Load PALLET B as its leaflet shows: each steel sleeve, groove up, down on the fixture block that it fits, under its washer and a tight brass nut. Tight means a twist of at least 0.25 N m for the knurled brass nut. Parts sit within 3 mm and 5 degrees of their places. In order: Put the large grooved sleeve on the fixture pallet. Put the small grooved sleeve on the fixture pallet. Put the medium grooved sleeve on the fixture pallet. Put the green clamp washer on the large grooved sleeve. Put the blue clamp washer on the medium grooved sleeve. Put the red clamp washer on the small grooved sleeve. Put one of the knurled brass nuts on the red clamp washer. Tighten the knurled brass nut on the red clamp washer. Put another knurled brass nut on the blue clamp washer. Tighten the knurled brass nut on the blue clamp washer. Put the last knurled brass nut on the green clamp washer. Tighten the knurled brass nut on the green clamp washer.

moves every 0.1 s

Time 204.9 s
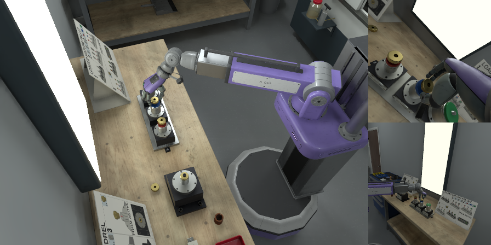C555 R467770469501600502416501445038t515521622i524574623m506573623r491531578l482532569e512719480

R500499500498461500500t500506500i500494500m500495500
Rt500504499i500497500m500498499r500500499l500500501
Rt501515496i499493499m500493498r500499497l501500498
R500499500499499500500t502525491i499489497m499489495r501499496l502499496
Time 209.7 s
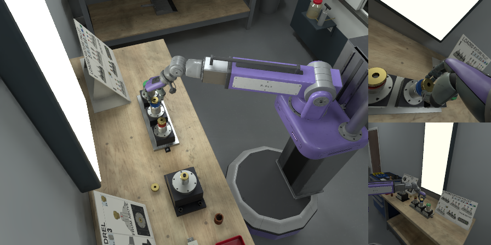C555 R467770469501600499402501518028t515525621i523569622m506569622r492529569l484530559e519720465

R500499501501562500500i499489498m500487496r500500496l500501499
R500499502501563500500t502523492m500488496r500500496l500501499
R500499502501563500500l500501499
R501499502502563500500
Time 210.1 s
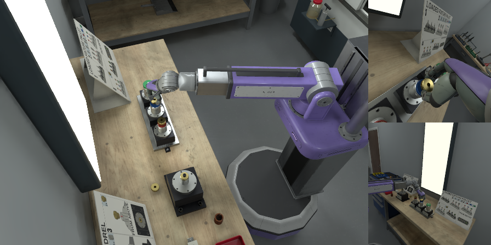C555 R467770469500600498446501584028t515525621i524568623m506569622r492528566l483531557e510720449

R501499502501563499500t501516495i499494498m500492497
R501499502501562499500t500506499i499498500m500497500r500500499
R501499502500555499500t500499500i500501500m500501500r500500501
R501499502501517499500
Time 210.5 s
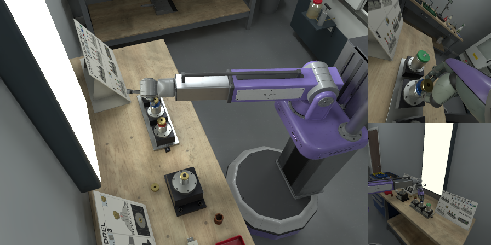C555 R467770469499600500523501597031t515523622i524569623m507569623r492528565l483531557e490720443

R501499501500474499500i500501500m500501500
R502499501500447499500t501500500i500501500m500501500
R501499501500439499500t500498500i500503500m500503500
R500499501501438500500t500497499i500504500m500504499
